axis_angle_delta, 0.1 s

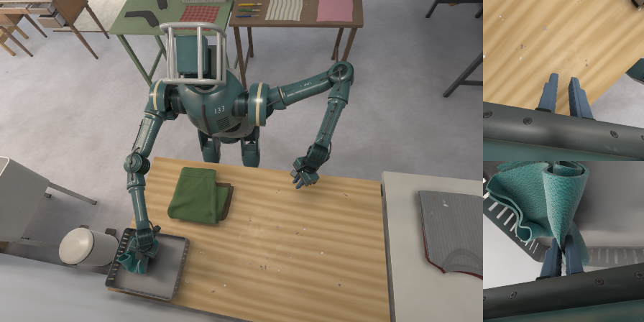R 695 -252 913, 33 -36 -87, 13 93 -33, 8. L 314 399 1032, 25 -25 -94, -85 -52 -8, 18. Base. Camera 694 328 2035, -41 -17 -90, -15 98 -11

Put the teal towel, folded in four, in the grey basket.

right position: -0.1 1.3 -1.1; rotation: 0.15 -0.99 0.00 0.7; gripper: 0.5
left position: 0.0 0.0 0.0; rotation: -0.76 -0.50 -0.42 0.2
base: 0.0 0.0 0.0
